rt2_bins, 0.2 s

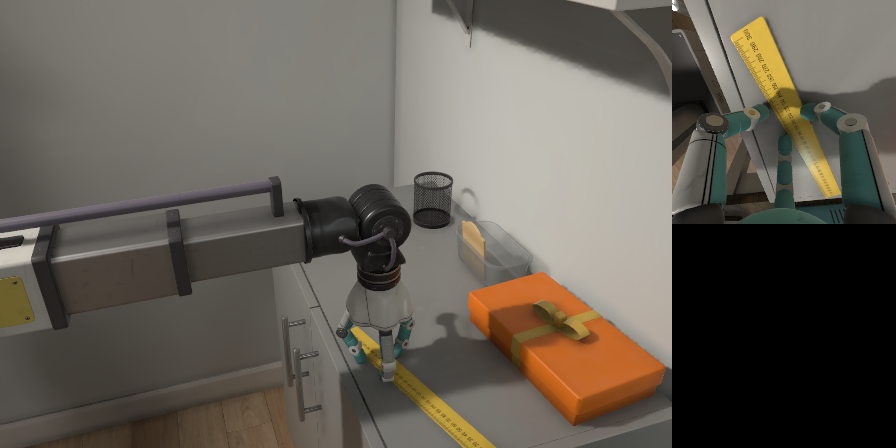R 48 -688 815, 2 -2 -100, -62 -79 1, 42, tips 0 -29 146, 26 15 147, -23 15 146. Camera -597 -445 1430, 84 -24 -48, -29 -96 -3

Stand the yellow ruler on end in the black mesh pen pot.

0 121 144 129 128 128 147 178 128 128 128 128 128 128 128 128 128
